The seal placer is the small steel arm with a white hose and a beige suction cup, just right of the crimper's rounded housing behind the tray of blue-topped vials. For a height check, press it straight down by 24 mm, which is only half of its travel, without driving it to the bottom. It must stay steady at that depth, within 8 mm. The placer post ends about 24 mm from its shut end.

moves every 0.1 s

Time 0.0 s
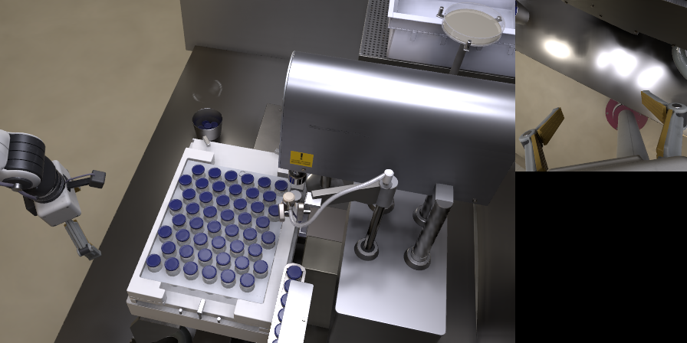C551 R413733404509597522540517410144

R500500500500500500460
R499493499501500499460
R497482498501500496460
R498466495502501492500
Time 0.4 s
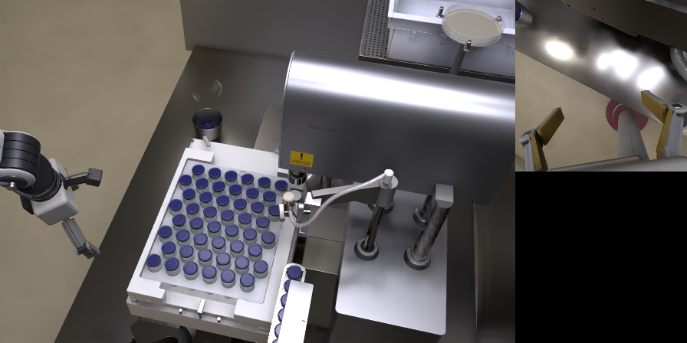C551 R413730403512597523540517410142

R500453493503502489500
R506443489504503487460
R511438485505504485460
R518436481504505485460
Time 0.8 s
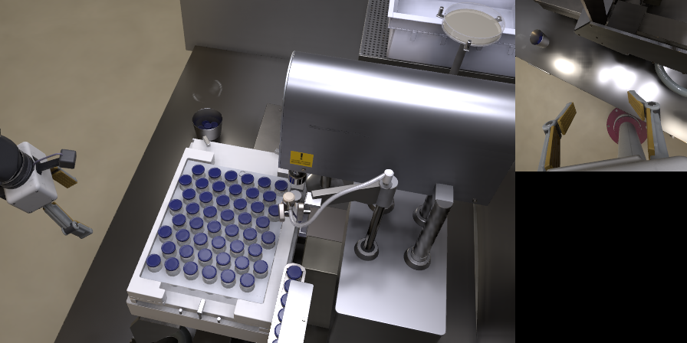C551 R414714400525593526540515409104

R522436479504506485460
R527437478503507486460
R530439477502507487460
R533442476501508488460
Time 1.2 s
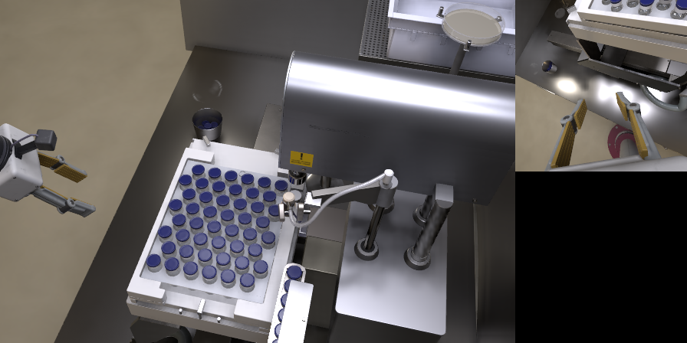C551 R424690392544585528535512407053

R535444475501508488460
R537445474501508489460
R540446474501507489500
R542448474500507490500
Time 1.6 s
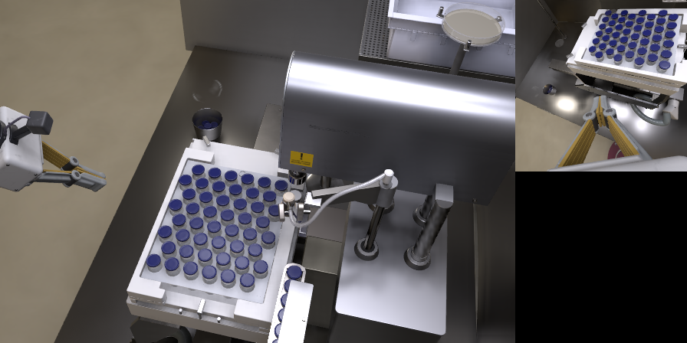C551 R436671383557579524528510404000

R543449475500507491500
R545451475499506491500
R546452475499506492500
R549455474499506492500
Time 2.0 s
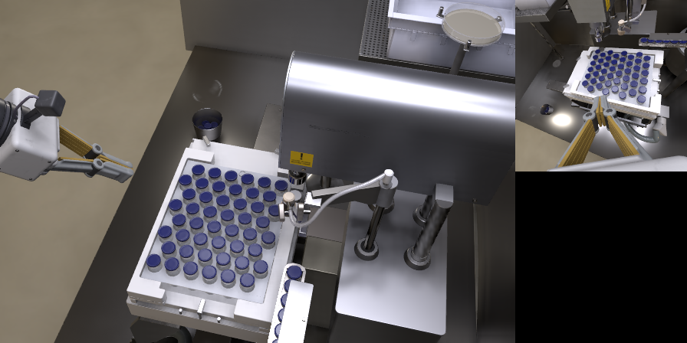C551 R452654375565573520522507403000

R550456475499506492500
R552458476499505492500
R554460477499504492500
R557463478499503492500
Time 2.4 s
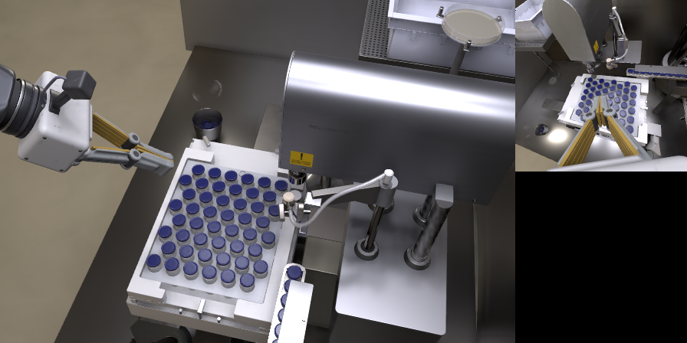C551 R469640367572568515517504402000

R559466479499503492500
R559471482498503492500
R558477486498502492500
R554484490499501493500
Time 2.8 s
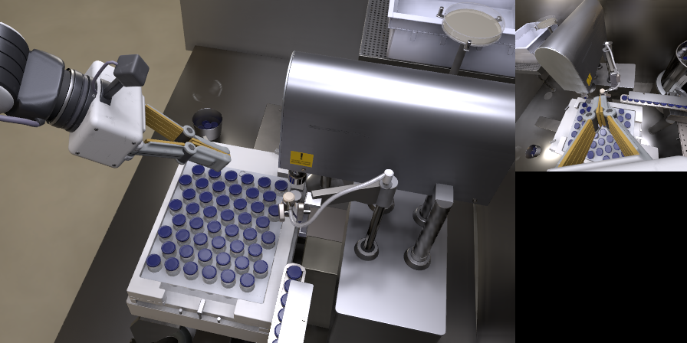C551 R489630361577562512515501401000

R547491494
R538496498500500496500
R529499501
R519500502
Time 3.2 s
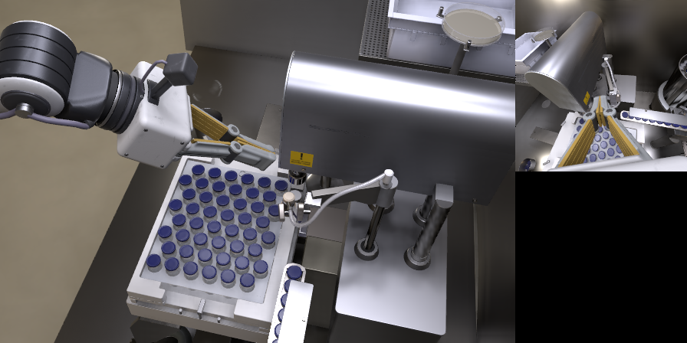C551 R502629360579560512515501401000

R510501501
hold
hold
hold
R501500500
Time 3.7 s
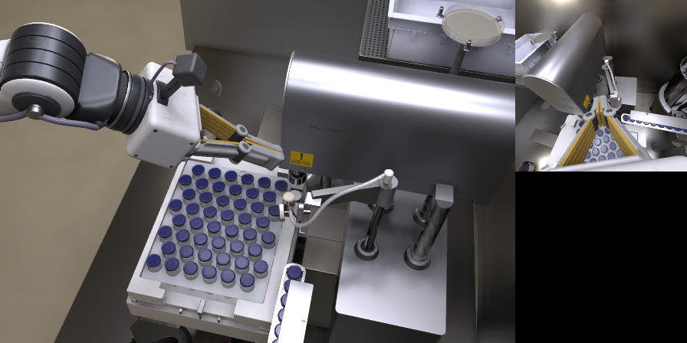C551 R503629360580559512515500401000

R508501498
R516502497500500499500
R524504494
R529506493
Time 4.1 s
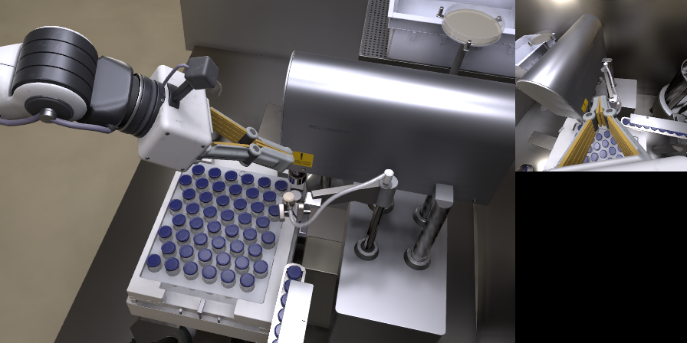C551 R507629360580559512515500401000

R532509492500500499500
R531512493500500498500
R525514495
R517516497
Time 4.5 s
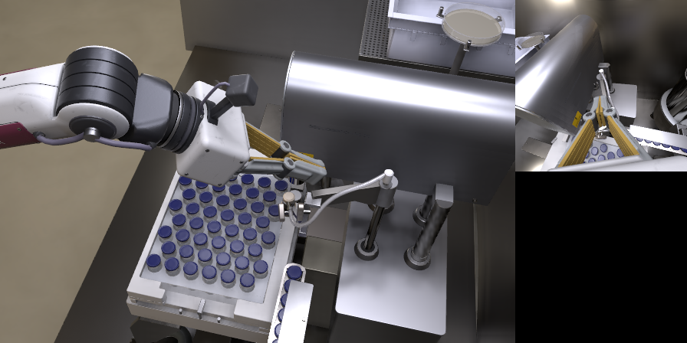C551 R518633357581558512515500401000

R509516498
R503516499
R500515499
R499515500
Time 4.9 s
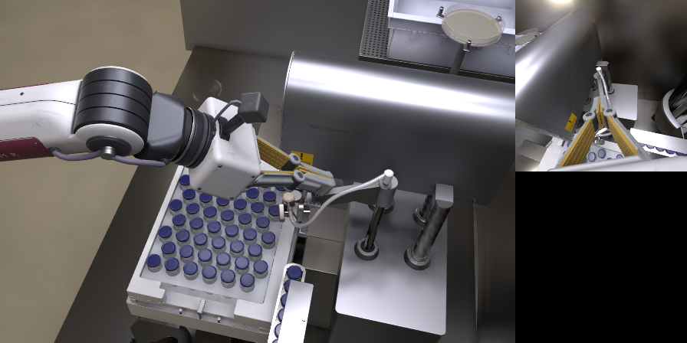C551 R520638357581557512515500401000

R500516500
R500516500
R500514500
R500511500
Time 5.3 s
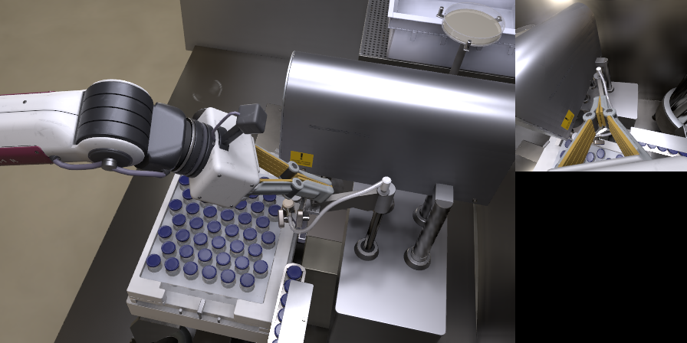C551 R520642357582556512515500401000

R500508500
hold
hold
hold
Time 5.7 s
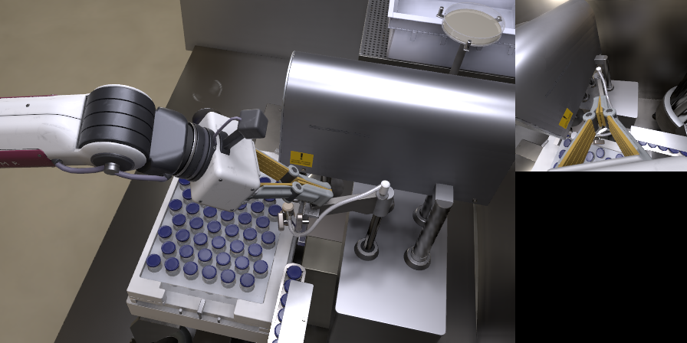C551 R520644357581557512515500401000

hold
hold
R498492500
R495482500500500500537
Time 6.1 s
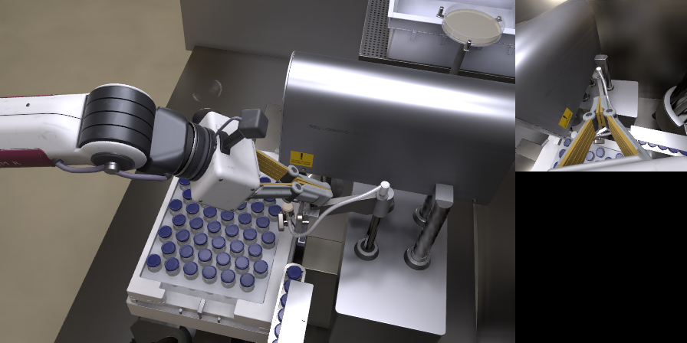C551 R519643357581557512515500401000

R487472499
R478468498500500500540
R465470497500500500540
R455476496500500500540
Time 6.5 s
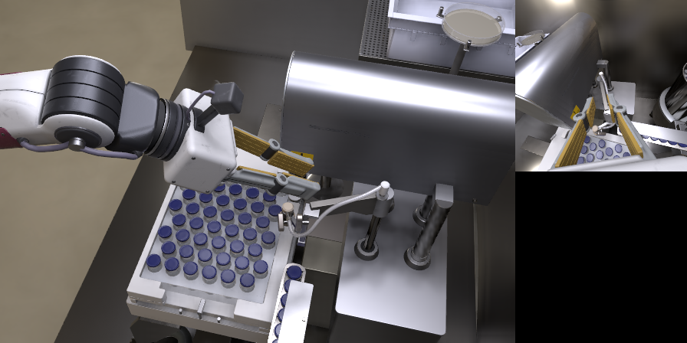C551 R511633356581557512515500401038

R450483495500500500540
R451490495500500501540
R458495496500500501540
R466498497500500501540
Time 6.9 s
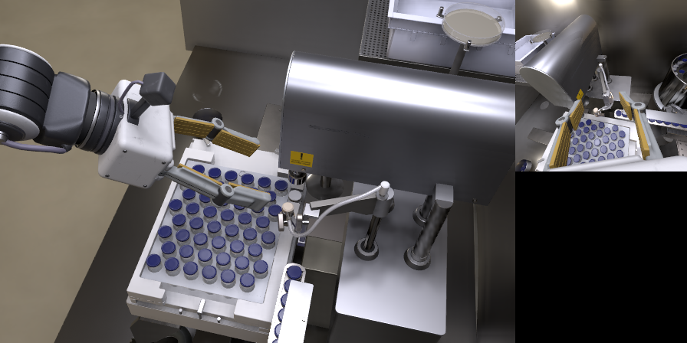C551 R496629354581557512515500401080

R476499498500500501540
R483500498500500501540
R491500499500500500540
R496500500500500500540
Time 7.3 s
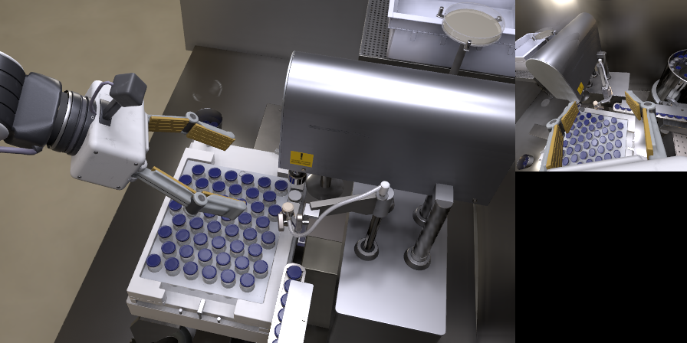C551 R490629354581557512514500401095

R499500500500500500540
R500500500500500500525
hold
hold
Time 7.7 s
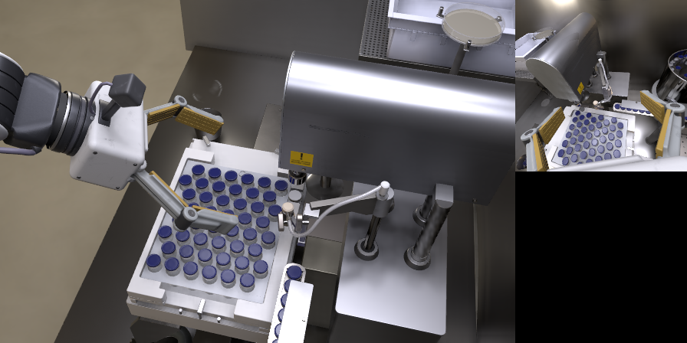C551 R490629354581557512514500401144

hold
hold
hold
hold
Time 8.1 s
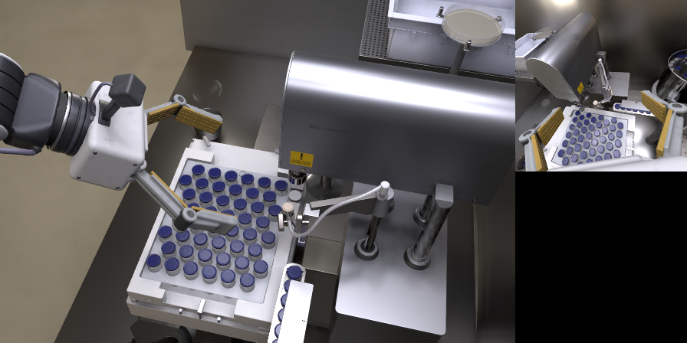C551 R490629354581557512514500401144

hold
hold
hold
hold
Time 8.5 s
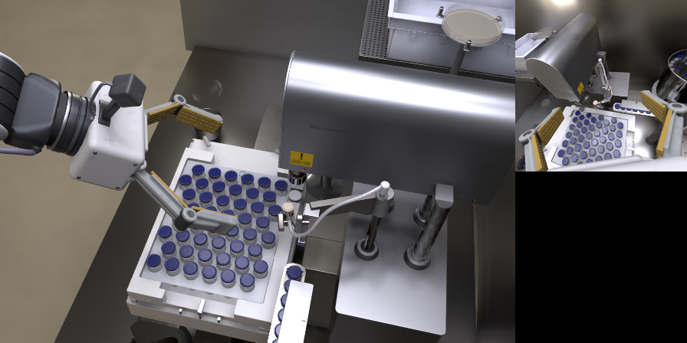C551 R490629354581557512514500401144

done
